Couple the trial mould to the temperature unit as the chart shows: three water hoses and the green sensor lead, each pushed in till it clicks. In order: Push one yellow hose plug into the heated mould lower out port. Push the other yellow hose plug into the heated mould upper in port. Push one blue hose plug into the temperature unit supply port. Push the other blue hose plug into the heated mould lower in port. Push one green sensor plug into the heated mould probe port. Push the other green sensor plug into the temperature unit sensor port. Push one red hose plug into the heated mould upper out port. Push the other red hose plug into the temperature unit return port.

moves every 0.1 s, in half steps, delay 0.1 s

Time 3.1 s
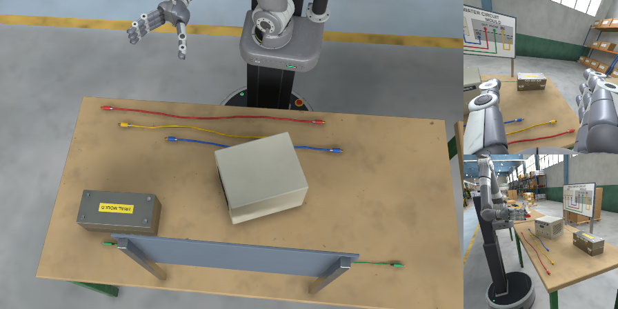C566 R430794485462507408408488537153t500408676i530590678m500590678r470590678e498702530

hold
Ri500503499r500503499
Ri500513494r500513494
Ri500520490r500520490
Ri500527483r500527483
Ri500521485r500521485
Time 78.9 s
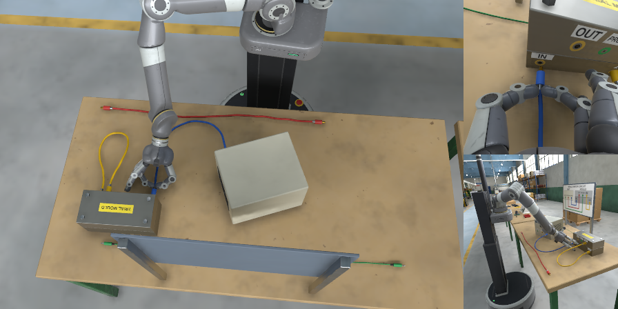C566 R417882388481569430402483510003t500485659i530592677m500511662r470592677e437753492

Rt500508495i500502499
hold
hold
R501500497498496501500
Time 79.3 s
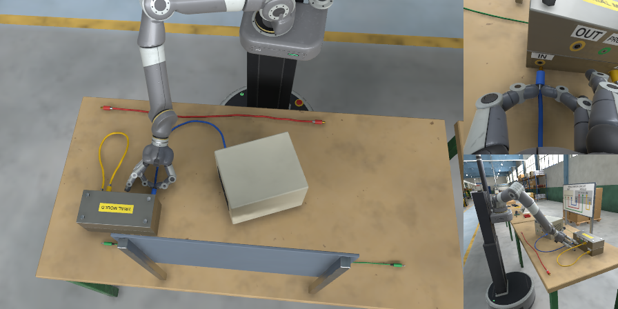C566 R417882388481569430402483510003t500485659i530593677m500511662r470594677e437753492

R500500496497494502500
R500500496496494500500t500509495i500501500m500485491r500501500
R501500495496494500500t500508495m500486491
R501500497
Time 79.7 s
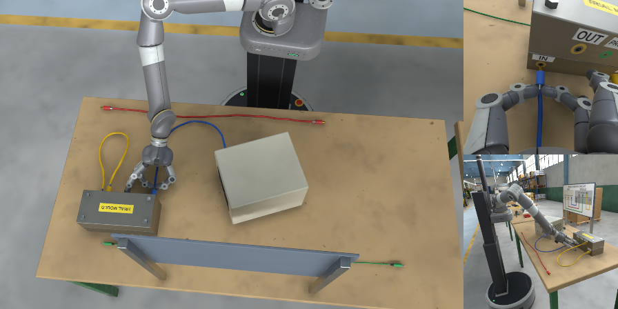C566 R418882386484567427402482506003t500485659i530595676m500511662r470595677e435757496

hold
hold
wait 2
R499498498
R498498497
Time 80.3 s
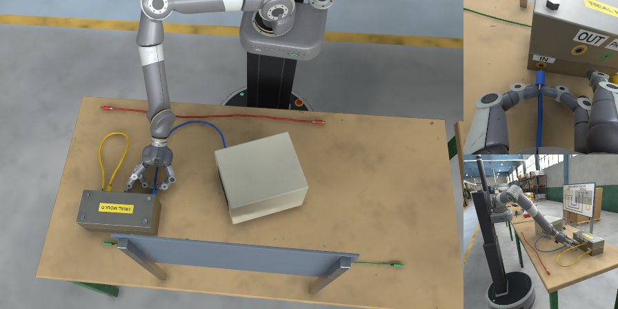C566 R418882386484566427402482506003t500485659i530595676m500511662r470595677e435757497

R499498494
R499500491
R501500490
R501500490
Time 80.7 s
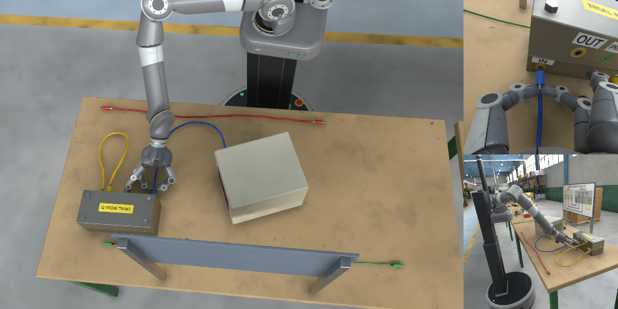C566 R417881385484566427402482506003t500485659i530595676m500511662r470595677e435757496

R500498488500502500500t500510494m500484490
R501498486500504500500t500511493m500481488
R502498480500504500500t500512493m500479487
R502498483498504501500t500514492m500477485
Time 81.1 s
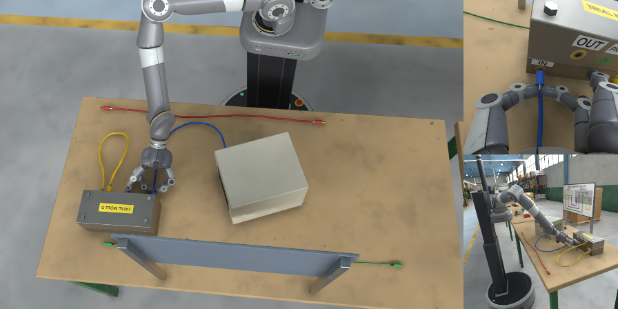C566 R417881383483567427402483508003t500485659i530595676m500511662r470595677e436757493

R501496481498504501500t500515491m500475483
R501498478498504501500t500516490m500474482
R499496475
R499496475
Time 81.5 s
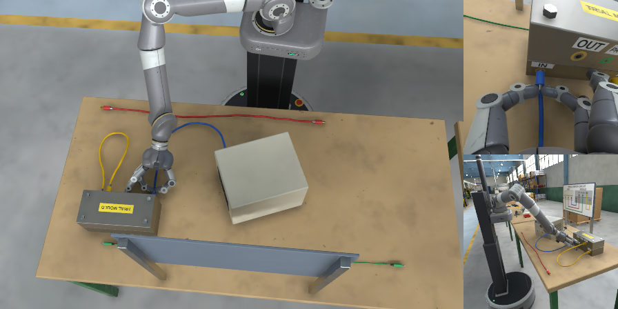C566 R418881383481566428402483511003t500485658i530595676m500511662r470595677e437756491

hold
R501498486
R500498488
R500500493
